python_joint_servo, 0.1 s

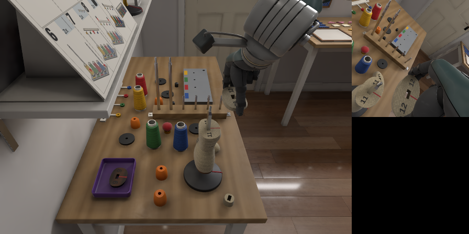R joints 121 63 -118 127 -103 112 -47, 415 -304 300, -5 -2 -100, 21 -98 1, 83, tips 15 -1 125, 24 98 126, 6 96 125, -9 41 58, -21 41 53. Torso joints 735. Base. Camera 475 139 591, 13 -76 -63, -99 -16 -1
arm.servo_j([2.111, 1.108, -2.052, 2.216, -1.798, 1.954, -0.815])
arm.gripper.move(0.083)
arm.move_thumb(0.015, -0.001, 0.125)
arm.move_index(0.024, 0.098, 0.126)
arm.move_middle(0.006, 0.096, 0.125)
arm.move_ring(-0.009, 0.041, 0.058)
arm.move_little(-0.021, 0.041, 0.053)
torso.move(0.735)
base.move(0.000, 0.000, 0.000)

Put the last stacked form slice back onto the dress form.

arm.servo_j([2.116, 1.105, -2.061, 2.214, -1.799, 1.948, -0.813])
arm.gripper.move(0.068)
arm.move_thumb(0.015, 0.004, 0.126)
arm.move_index(0.023, 0.097, 0.127)
arm.move_middle(0.006, 0.092, 0.126)
arm.move_ring(-0.010, 0.041, 0.058)
